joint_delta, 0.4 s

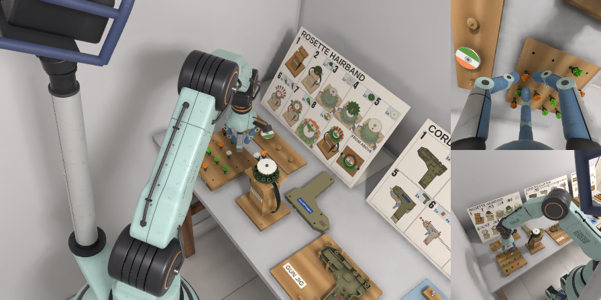R joints -35 38 91 -7 44 -131, 430 313 866, -1 -1 -100, -99 17 1, 26, tips 0 -21 146, 19 10 146, -18 11 146. Torso joints 261. Base. Camera -145 -451 1959, 36 53 -76, 83 -56 0

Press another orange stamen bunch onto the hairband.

R501516501498483502499t500500500i500500500m500500500
